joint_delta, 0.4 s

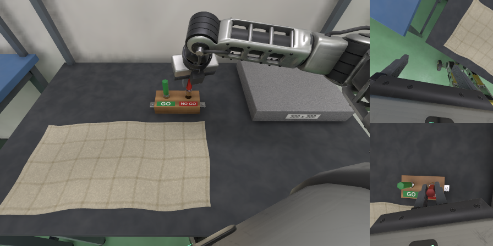R joints 68 50 -73 110 -127 85 -113, 504 -221 97, 43 -8 -90, -17 -99 0, 18. L joints 146 98 -122 122 -86 104 -159, 323 410 226, 17 -2 -98, -10 -99 0, 110. Torso joints 406. Base. Head -24 52. Camera 109 -31 452, 56 -25 -79, -41 -91 0

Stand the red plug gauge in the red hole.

R490497494494488489503482 B500500500 E500499
